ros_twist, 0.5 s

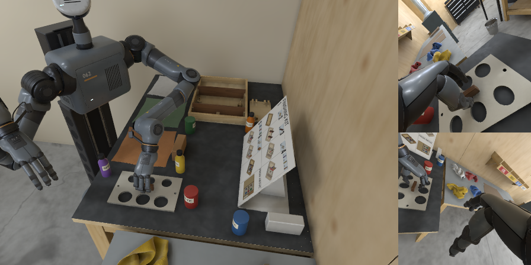R 337 -401 1067, 0 0 -100, 100 0 0, 96, tips 17 -13 122, 29 106 123, 6 107 125, -18 107 121. L 481 -140 868, -1 -1 -100, -47 88 0, 40, tips 17 -19 124, 26 -75 125, 6 -75 125, -15 -75 121. Base. Camera 1054 -528 1679, -47 61 -64, 78 62 1

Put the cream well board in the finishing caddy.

right_twist: {linear: {x: 0.000, y: 0.000, z: 0.000}, angular: {x: 0.00, y: 0.00, z: 0.00}}
right_gripper: {position: 0.096}
right_thumb: {thumb_x: 0.000, thumb_y: 0.000, thumb_z: 0.000}
right_index: {index_x: 0.000, index_y: 0.000, index_z: 0.000}
right_middle: {middle_x: 0.000, middle_y: 0.000, middle_z: 0.000}
right_ring: {ring_x: 0.000, ring_y: 0.000, ring_z: 0.000}
left_twist: {linear: {x: 0.002, y: -0.002, z: -0.043}, angular: {x: 0.00, y: 0.00, z: 0.00}}
left_gripper: {position: 0.040}
left_thumb: {thumb_x: 0.000, thumb_y: 0.000, thumb_z: 0.000}
left_index: {index_x: 0.000, index_y: 0.000, index_z: 0.000}
left_middle: {middle_x: 0.000, middle_y: 0.000, middle_z: 0.000}
left_ring: {ring_x: 0.000, ring_y: 0.000, ring_z: 0.000}
cmd_vel: {linear: {x: 0.000, y: 0.000}, angular: {z: 0.000}}
